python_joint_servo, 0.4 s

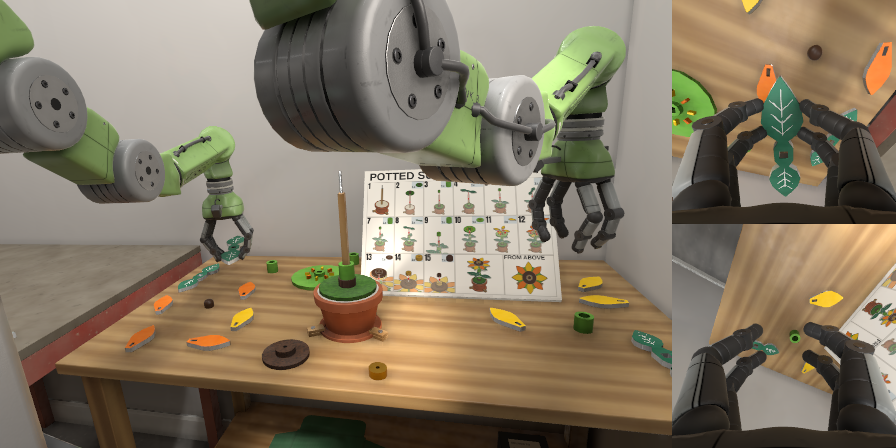R joints 23 11 50 49 124 142 61, 539 -395 197, 0 0 -100, 76 65 0, 45, tips 18 -31 147, 18 30 147, -18 30 147, -18 -30 146. L joints 13 23 22 54 42 -122 -33, 587 311 102, 1 0 -100, -46 89 0, 38, tips 19 24 147, 18 -30 146, -18 -28 146, -18 24 146. Torso joints 747. Base. Camera -149 -307 402, 88 40 -26, 39 -92 -7
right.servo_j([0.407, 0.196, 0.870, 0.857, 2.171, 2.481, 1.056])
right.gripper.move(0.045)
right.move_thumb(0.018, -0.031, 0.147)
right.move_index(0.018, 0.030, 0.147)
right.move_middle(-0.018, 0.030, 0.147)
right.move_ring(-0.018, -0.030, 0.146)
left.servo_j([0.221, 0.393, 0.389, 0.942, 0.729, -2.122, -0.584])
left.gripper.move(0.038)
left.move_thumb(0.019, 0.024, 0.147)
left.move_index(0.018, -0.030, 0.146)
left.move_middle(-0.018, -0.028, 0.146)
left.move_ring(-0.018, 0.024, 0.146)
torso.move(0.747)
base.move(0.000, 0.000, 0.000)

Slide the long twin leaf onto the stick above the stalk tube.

right.servo_j([0.407, 0.196, 0.870, 0.859, 2.172, 2.481, 1.056])
left.servo_j([0.089, 0.227, 0.683, 0.969, 0.916, -2.404, 0.037])
left.gripper.move(0.023)
left.move_thumb(0.018, 0.014, 0.144)
left.move_index(0.018, -0.016, 0.143)
left.move_middle(-0.018, -0.013, 0.143)
left.move_ring(-0.018, 0.012, 0.143)
